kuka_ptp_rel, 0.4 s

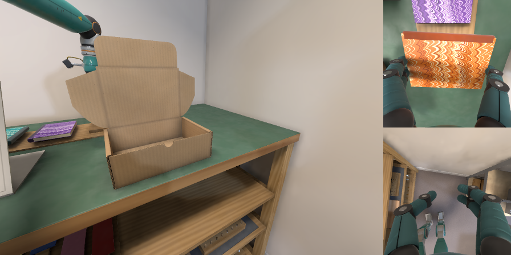R joints 83 54 -63 116 -117 98 -12, 489 -158 974, 39 -15 -91, -7 -99 13, 40, tips 0 -30 146, 12 28 146, -12 28 147. L joints 70 104 -83 59 -68 82 42, 310 729 973, -8 3 -100, 30 95 0, 126, tips 0 82 142, 12 -79 143, -12 -80 143. Torso joints 475. Base. Head 46 20. Camera 173 67 1068, 65 67 -35, 72 -70 0

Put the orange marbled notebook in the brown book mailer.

R: GRIP(40.5)
L: PTP_REL {A1 7.56, A2 5.33, A3 9.01, A4 6.17, A5 -6.14, A6 11.19, A7 -6.06}
